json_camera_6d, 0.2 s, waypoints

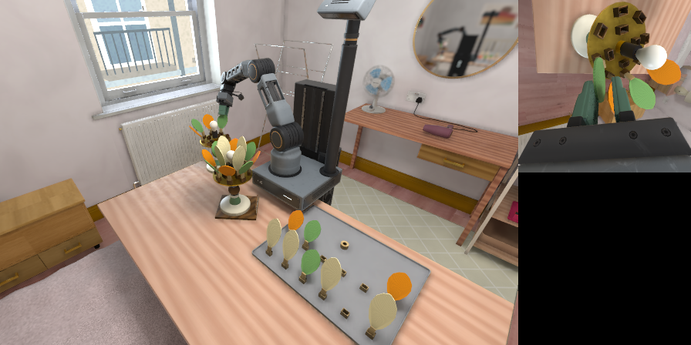R -200 -330 1415, -16 99 4, -28 -1 -96, 22. Base. Camera 1573, -1 -84 -54
{"arm": {"position": [-0.200, -0.330, 1.415], "rotation": [0.946, 0.168, -0.276, -0.279, -0.008, -0.960], "gripper": 0.022}, "base": [0.000, 0.000, 0.000]}

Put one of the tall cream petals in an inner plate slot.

{"arm": {"position": [-0.195, -0.354, 1.410], "rotation": [0.949, 0.158, -0.273, -0.276, -0.002, -0.961], "gripper": 0.022}, "base": [0.000, 0.000, 0.000]}
